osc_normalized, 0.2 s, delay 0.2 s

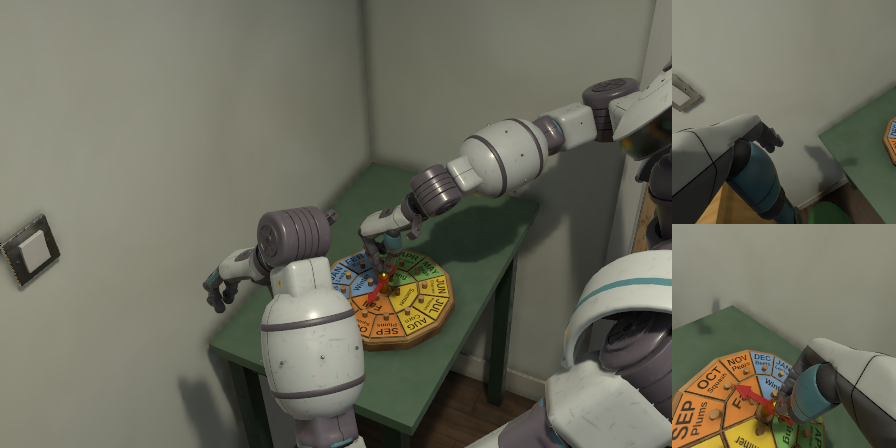R 650 -214 106, 0 0 -100, 100 1 0, 0, tips 21 49 153, 25 65 155, 8 54 91. L 673 188 315, 0 0 -100, -100 0 0, 119, tips 21 14 152, 30 -130 154, 6 -130 154. Base. Camera 45 870 1205, 43 -66 -62, -86 -50 -8

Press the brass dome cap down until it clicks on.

[0.001, 0.001, -0.022, 0.000, 0.000, 0.000, 1.00, 0.000, 0.006, 0.000, 0.000, -0.007, 0.000, 0.000, 0.000, -0.017, 0.000, 0.000, 0.000, 0.000, 0.000, 0.000, -1.00, 0.000, 0.000, 0.000, 0.000, 0.000, 0.000, 0.000, 0.000, 0.000, 0.000, 0.000, 0.000]
